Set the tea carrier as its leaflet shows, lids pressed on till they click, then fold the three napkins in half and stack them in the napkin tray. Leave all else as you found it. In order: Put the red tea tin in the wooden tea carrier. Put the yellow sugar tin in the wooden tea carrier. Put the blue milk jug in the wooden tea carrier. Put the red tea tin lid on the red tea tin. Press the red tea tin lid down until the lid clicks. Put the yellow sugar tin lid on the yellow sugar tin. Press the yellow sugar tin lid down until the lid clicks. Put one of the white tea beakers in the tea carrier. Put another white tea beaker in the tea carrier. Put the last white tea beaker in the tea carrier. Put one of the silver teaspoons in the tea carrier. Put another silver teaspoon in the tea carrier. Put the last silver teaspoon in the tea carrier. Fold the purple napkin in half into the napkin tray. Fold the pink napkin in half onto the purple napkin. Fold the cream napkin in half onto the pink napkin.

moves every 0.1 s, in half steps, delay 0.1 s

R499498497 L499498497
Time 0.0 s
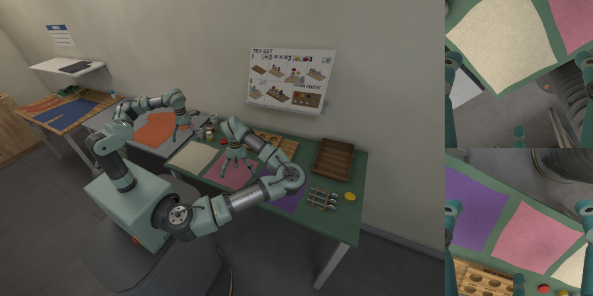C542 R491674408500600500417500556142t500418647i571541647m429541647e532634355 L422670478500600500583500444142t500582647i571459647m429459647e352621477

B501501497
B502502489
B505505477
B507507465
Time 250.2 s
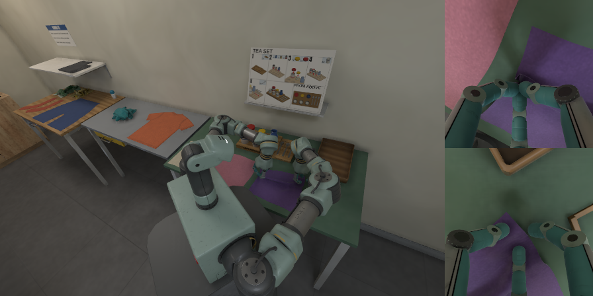C542 R576719421518598499500499400029t500477646i519511647m480512646e562645352 L520717431484599503586513550000t500508643i506496642m496499639e474653471

R507500509 L505508509
L505506504
R502500501
hold
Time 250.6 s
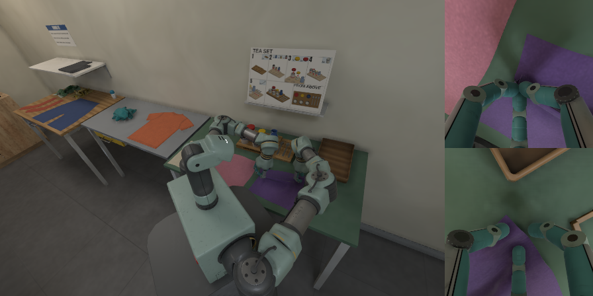C542 R577719423517598499500499400029t500477646i519511647m480511646e560646354 L521718433484599503586513550000t500508643i506496642m496499639e474654471

hold
R501494498
R501486498
R501480498
R498478495t500499500i501501500m500501500
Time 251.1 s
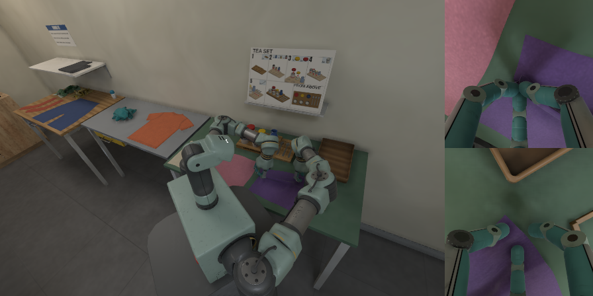C542 R577718423518598499500499400029t500477646i519511647m480509646e560645354 L522719433484599503586513550000t500508643i506496642m496499639e474654471

R494480489499500502500m500502500
R488486480497500501500t500498500i502501500m499503500
R482492469495500502500
R477496461492500503500t500498500i502501500m497502500
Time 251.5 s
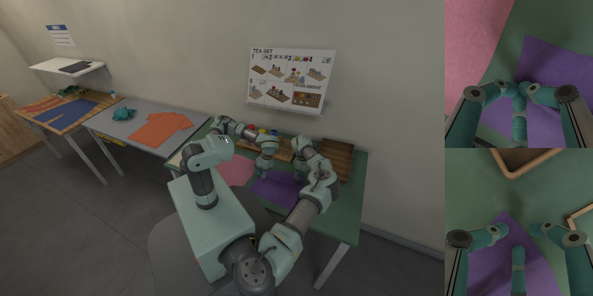C542 R576715421517599499500499400031t500476646i521512647m480511646e561643353 L522718433484599503586513550000t500508643i506496642m496499639e474654471

R475496454491500505500t500498500i502501500
R474496451491500505500t500497500i503502500m497502500e521502478
R471498452491500505500e520502478
R471498452491502505500t500497500i503502500m498502500
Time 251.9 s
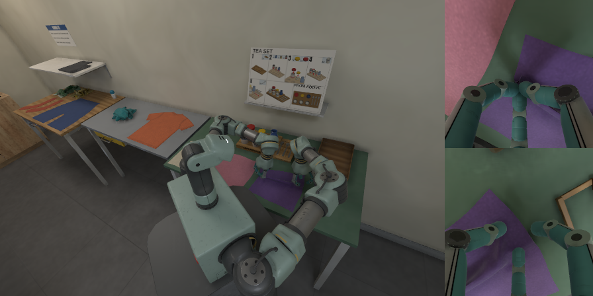C542 R572715414515599494500494400038t500473646i523513647m477513647e565641349 L522718433484599503586513550000t500508643i506496642m496499639e474654471

R471498452491500505500 L498498499
R473498453491500505500t500498500m498501500
R476498458493500506500
R480498464494500504500
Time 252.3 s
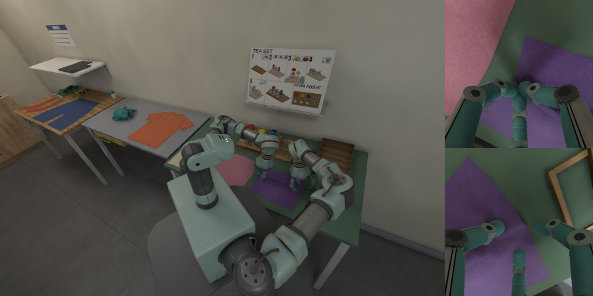C542 R567715406512599489500489401043t500470646i525515647m475515647e568640345 L522718433484599503586513550000t500508643i506496642m496499639e474654471

R486504475
R492510486
R498514495
R499514497
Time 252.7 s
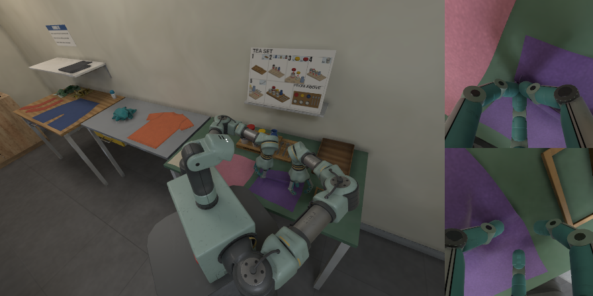C542 R565716403511599487501487401044t500470646i526515647m474515647e570640343 L522718433484599503586513550000t500508643i506496642m496499639e474654471

R499510497
R499506497
R499502497
Ri499500500
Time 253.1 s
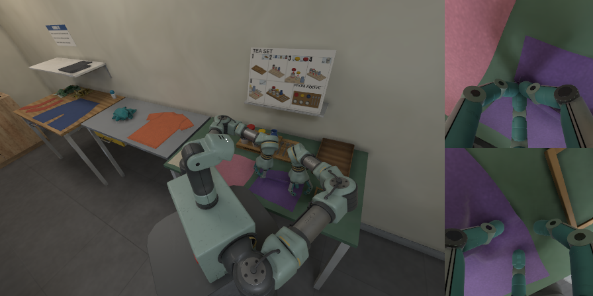C542 R565718403510599487500487401043t500470646i526515647m474515647e570642343 L522718433484599503586513550000t500508643i506496642m496499639e474654471

R498500495t500504499i494496498m506496498 L498496495
Rt500511496i486492494m514492494 L497494492
R497500492t500520492i475485487m525486487 L495492490
R498498493t500521491i475486485m525486485 L495492490
R498498493t500516493i481489489m519489489 L495492490
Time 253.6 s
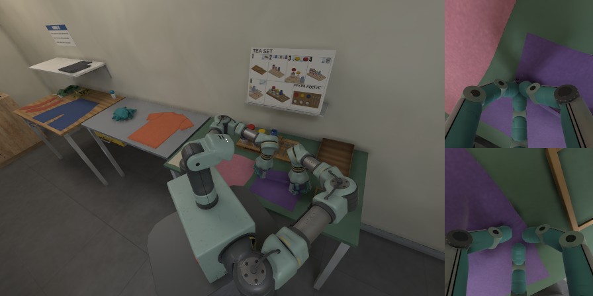C542 R565719402510599487501487401005t500486641i507504638m492504638e570642343 L521718432484599503586513550000t500508643i506496642m496499639e474654471

R498498495t500488507i514510509m486509509 L495492491
R496498494 L495492491
R496498494t500490506i512508508m489508508 L495492491
R497498492i505503503 L495492490
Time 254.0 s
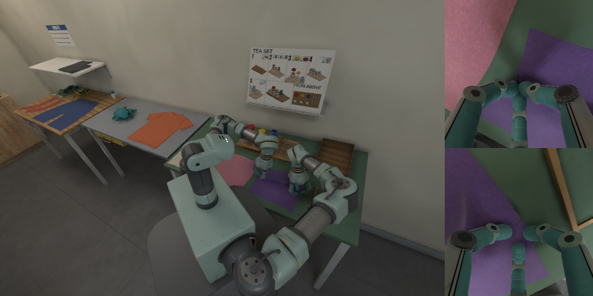C542 R564719402510599487501487401022t500480645i516509645m484509645e570642342 L520717431484599503586513550000t500508643i506496642m496499639e474653471

Rt500499501m499501501 L495494490
Rt500498500
L497496497
hold
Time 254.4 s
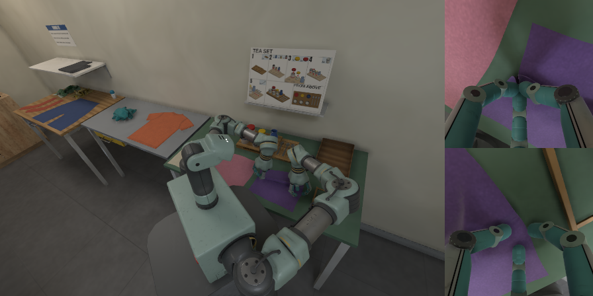C542 R564719401511599487500487401026t500480646i518511647m482511647e571642342 L520717430484599503586513550000t500508643i506496642m496499639e474653471

R497498497t500498501
Rt500497501
hold
R499496497t500497501
R499490497497500501500
R500488500497500503500t500494501i502501500m498501500
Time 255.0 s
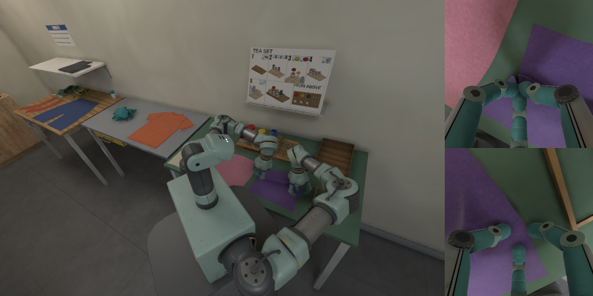C542 R564719401510599487501487401027t500479646i518511647m481511647e571642342 L520716430484599503586513550000t500508643i506496642m496499639e474653471

R501488503t500496501
R501490503t500496500i505503500m495503500
R504492501m496502500
R506494500t500496500i505503500m495503500
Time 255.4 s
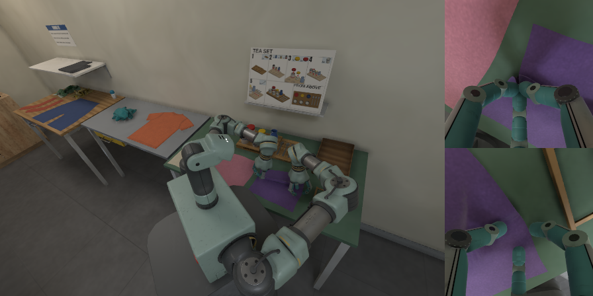C542 R564717402509599486501485401035t500473647i522512647m478512647e570641343 L520716430484599503586513550000t500508643i506496642m496499639e474653471

R506496500t500497500
R504498501
R502500501
R500504500
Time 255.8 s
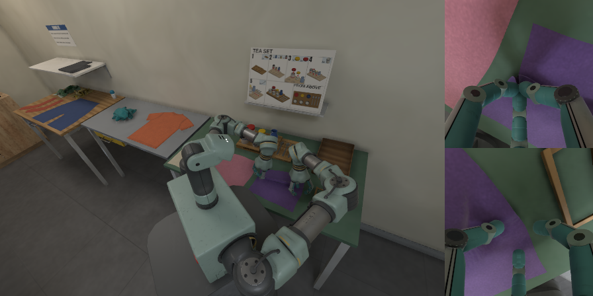C542 R565717402509599486501485401043t500470647i525515647m475515647e570641343 L520716430484599503586513550000t500508643i506496642m496499639e474653471

R499506497
R499508497
R499506497
R499504497
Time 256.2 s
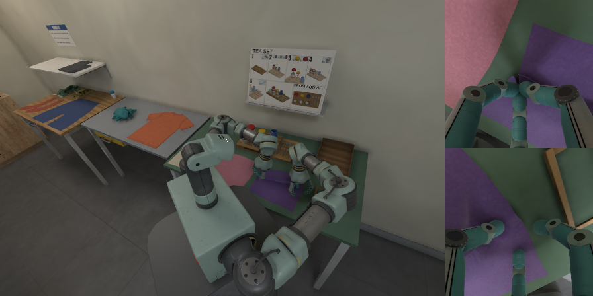C542 R566718403509599486501486401043t500471647i525515647m474515647e569642343 L520716430484599503586513550000t500508643i506496642m496499639e474653471

hold
R498504495t500502500i497498499m503498499
Rt500506498i491495497m509495497
R497504492t500513495i482490492m518490492
R495504490t500522490i474485485m526485485
